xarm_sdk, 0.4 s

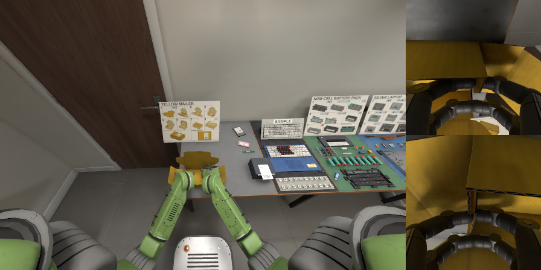R 500 -49 39, 66 -2 -75, -7 99 -9, 0, tips 19 -7 128, 18 7 133, -18 6 130, -18 -4 130. L 463 107 33, 48 12 -87, -6 99 11, 0, tips 18 9 131, 18 -5 128, -18 -5 129, -18 5 129. Base. Camera 108 -1 811, 66 -1 -75, -1 -100 0
right.set_servo_cartesian([500.0, -49.4, 38.8, -173.1, 40.6, -171.4])
right.set_gripper_position(0)
right.move_thumb(18.5, -7.0, 127.8)
right.move_index(18.4, 7.3, 133.1)
right.move_middle(-18.4, 5.9, 129.6)
right.move_ring(-18.4, -3.9, 129.8)
left.set_servo_cartesian([463.0, 107.4, 32.8, 172.7, 29.2, 179.7])
left.set_gripper_position(0)
left.move_thumb(18.1, 8.6, 130.7)
left.move_index(18.4, -4.6, 128.2)
left.move_middle(-18.4, -4.8, 128.9)
left.move_ring(-18.4, 5.3, 129.2)
base.move(0.0, 0.0, 0.0)

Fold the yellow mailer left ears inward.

right.set_servo_cartesian([498.5, -49.7, 32.4, -172.9, 40.1, -171.2])
right.move_thumb(18.7, -3.4, 125.3)
right.move_index(18.9, -0.6, 128.1)
right.move_middle(-18.4, -1.2, 125.6)
right.move_ring(-18.4, 3.0, 125.9)
left.set_servo_cartesian([465.5, 106.9, 26.1, 173.3, 28.8, 180.6])
left.move_thumb(18.3, -11.3, 115.4)
left.move_index(18.4, 21.4, 107.2)
left.move_middle(-18.4, 21.5, 105.6)
left.move_ring(-18.4, -21.5, 106.2)
base.move(-0.2, 0.0, 0.0)
